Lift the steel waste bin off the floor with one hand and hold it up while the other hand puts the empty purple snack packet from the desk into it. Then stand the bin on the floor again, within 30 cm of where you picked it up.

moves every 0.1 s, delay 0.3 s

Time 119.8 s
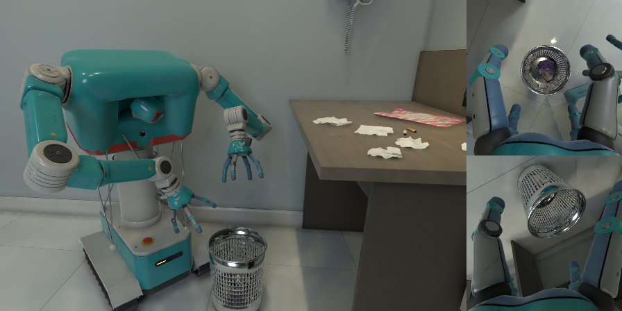C518 R469624470547587514583451525126t500427623i596500609m500573623r406500611e396557412 L509596488510590458457466417122t500568623i568500623m500432623r432500623e529572574

done
